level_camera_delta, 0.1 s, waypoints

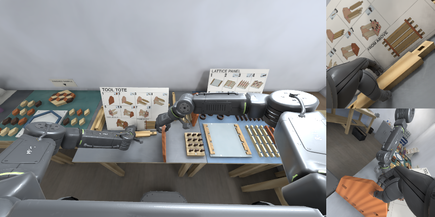R 0 530 288, 2 100 -3, -100 2 -5, 9, tips 13 28 104, 19 50 105, 5 49 105, -8 33 49, -17 32 46. L -189 721 366, -1 99 14, 6 15 -99, 49, tips 13 -9 104, 20 -70 105, 5 -70 105, -8 -34 55, -18 -33 50. Base. Camera 740, 0 78 63, 100 0 0

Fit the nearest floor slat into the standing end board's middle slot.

R501502500500500500491t502521491i499491497m500489495r500500500l500500500 L500500500499501500494t500495500i500505500m500505500r500500500l500500500 B500500500
